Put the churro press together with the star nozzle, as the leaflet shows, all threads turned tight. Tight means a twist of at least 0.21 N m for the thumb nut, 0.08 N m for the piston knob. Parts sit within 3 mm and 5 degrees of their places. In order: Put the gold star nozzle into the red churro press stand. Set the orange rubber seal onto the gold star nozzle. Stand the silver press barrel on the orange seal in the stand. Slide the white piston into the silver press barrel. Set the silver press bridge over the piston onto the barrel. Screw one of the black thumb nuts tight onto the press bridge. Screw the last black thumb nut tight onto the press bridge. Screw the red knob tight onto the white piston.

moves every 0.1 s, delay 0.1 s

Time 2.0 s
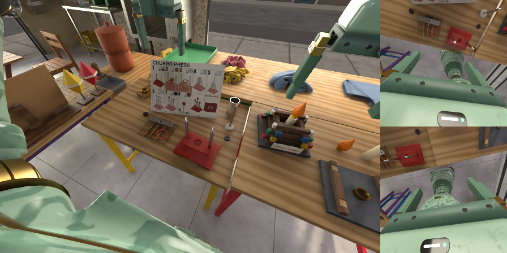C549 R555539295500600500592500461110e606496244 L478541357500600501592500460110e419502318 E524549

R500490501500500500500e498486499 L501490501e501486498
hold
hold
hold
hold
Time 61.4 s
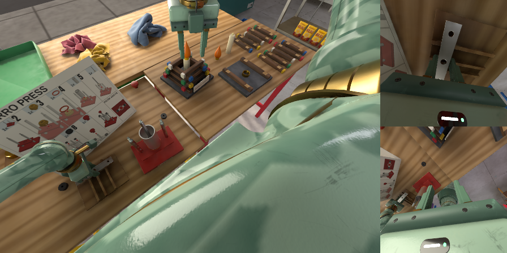C562 R498567345499600500598501518049e571514342 L398651276500600500564500423028e381562213 E461562

hold
L500500499
hold
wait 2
L501484500
L502468501500501500500
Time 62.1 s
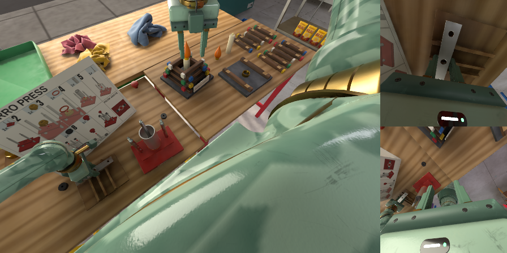C562 R498567345499600500598501518049e571514342 L398647276500600500564500423028e381561213 E461562

L506456504
L512451507500501500500
L518449510500501500500
L522450512
L525453514500502499500
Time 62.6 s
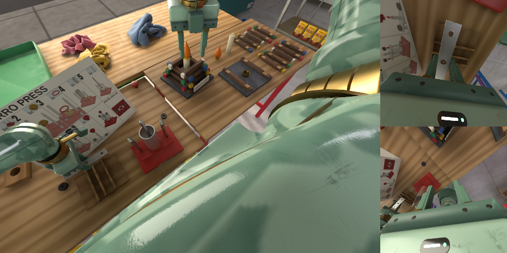C562 R498567345499600500598501518049e571514342 L405625279499600500562501422028e377549215 E461562

L528455516
L531457517499502500500
L533458518
L534460519500501500500
L535462519
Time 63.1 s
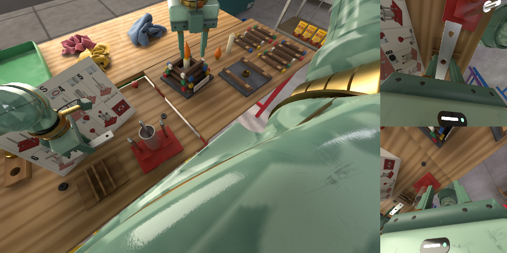C562 R498567345499600500598501518049e571514342 L422601289500600500560500420028e381536229 E461562

L536464519500502500500
L536465521500502500500
L538467522
L539469522500501500500
L541472522500502500500
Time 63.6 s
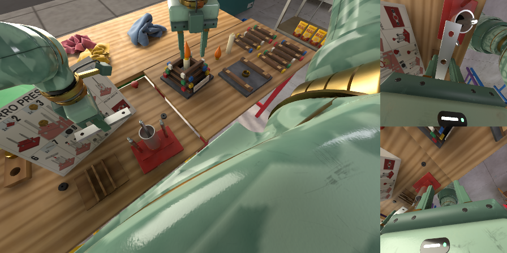C562 R498567345499600500598501518049e571514342 L442584301499600499558500418028e393523245 E461562

L540478522
L532494517501501499500
L521510511
L510517505
L503516501
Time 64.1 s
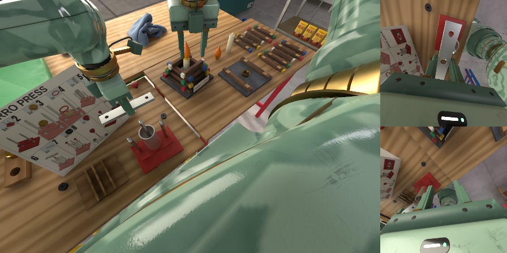C562 R498567345499600500598501518049e571514342 L454584307500600500557500418028e404522255 E461562

L500510500
L500505499
hold
hold
hold
L506500492
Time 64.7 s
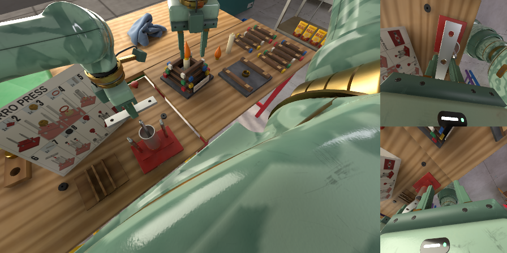C562 R498567345499600500598501518049e571514342 L454587307500600500557500418028e404524255 E461562

L512502486
L512502485500501501500
L509501488
L505502494
L502504498
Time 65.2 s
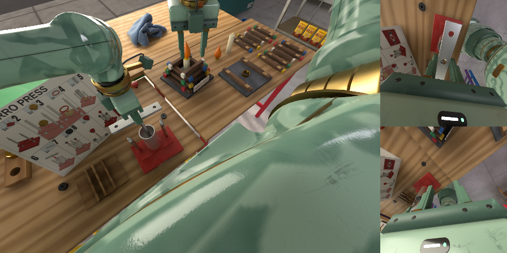C562 R498567345499600500598501518049e571514342 L459588302499600500556500417028e404523255 E461562

L501505499
L500505499
L500505499
L500506500
L500508500
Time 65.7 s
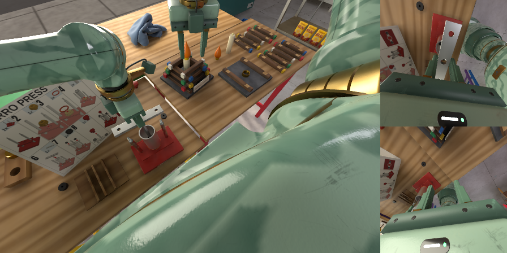C562 R498567345499600500598501518049e571514342 L459591302500600500556500417028e404525256 E461562

L500509500
L500511499
L500516499
L500521499
L500516500
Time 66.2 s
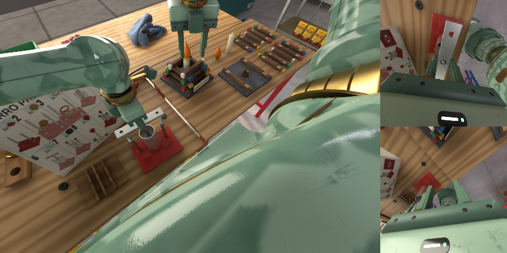C562 R498567345499600500598501518049e571514342 L459597302500600500556500417028e404530257 E461562

L500512499
L500510499
L500508499
L500508500
L500509499
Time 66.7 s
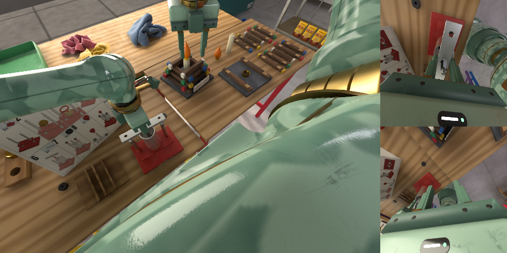C562 R498567345499600500598501518049e571514342 L459604302500600500556500417028e404533257 E461562

L499510499
L499510499
L499509500
L499508499500500500500
L499506499
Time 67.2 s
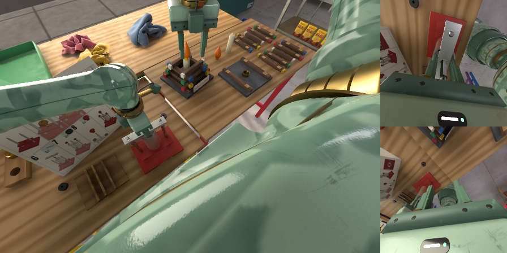C562 R498567345499600500598501518049e571514342 L459609302500600500556500417028e404537257 E461562

L499504499
hold
hold
L499502499499500500513
hold
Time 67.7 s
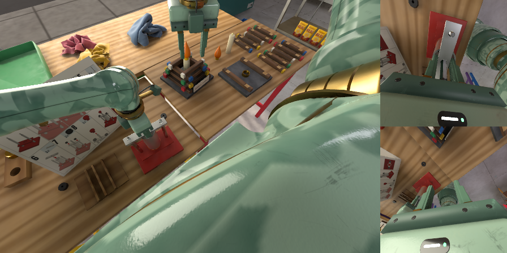C562 R498567345499600500598501518049e571514342 L459610302500600500556500417040e404538257 E461562

hold
L500502499500500500500
L500500499
L500488499
L500472500
L500456500
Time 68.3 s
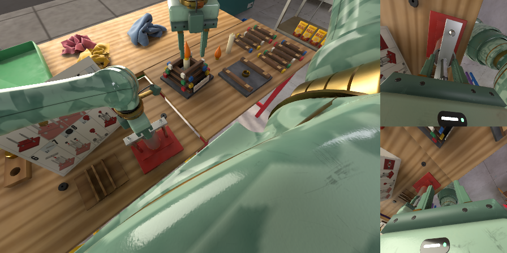C562 R498567345499600500598501518049e571514342 L459606301500600500556500417041e404534256 E461562

L498451498500499500500
L484463492500491500500
L468481485499483500500
L456497480499477500500
L452507478499474500500
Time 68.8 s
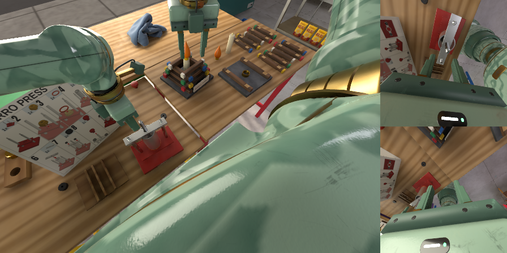C562 R498567345499600500598501518049e571514342 L448590297500600500572500431041e396521247 E461562

L451512477500473500500
L451515477500473500508
L452516477499473500500
L453517477499473500500
L453519478499473501500
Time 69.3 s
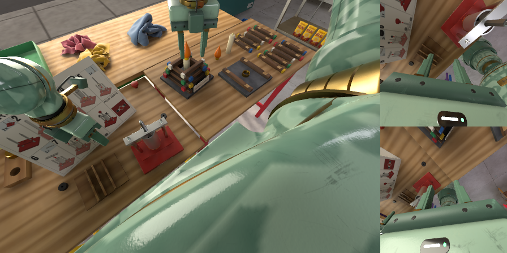C562 R498567345499600500598501518049e571514342 L425597286501600500595499469049e381523227 E461562

L453520478500473501500
L453521479500473501500
L455522479500474501500
L456524479500473500500
L456526479500473500500
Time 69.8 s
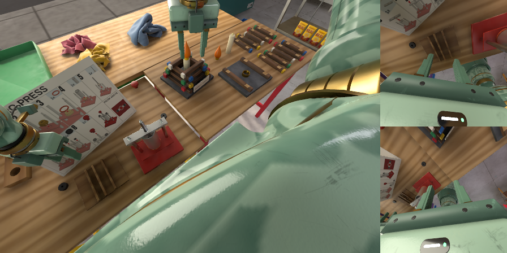C562 R498567345499600500598501518049e571514342 L400608275500600500598500518049e375529209 E461562

L456528480500473501500
L458529481500474501500
L460532482500473501500
L463536482500473501500
L468540485500474501500
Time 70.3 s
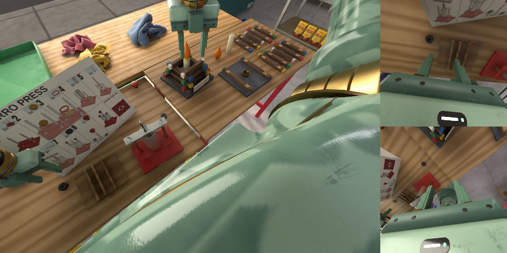C562 R498567345499600500598501518049e571514342 L376626264500600500575500566049e373537199 E461562

L474541488500476500500
L483539492500482500500
L492535496501490501500
L498527500501496501500
L500519501
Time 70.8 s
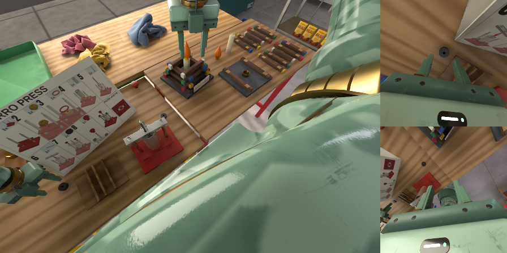C562 R498567345499600500598501518049e571514342 L368644260500600500554500584049e375548201 E461562

L501509501
hold
hold
L500500499
L500501500
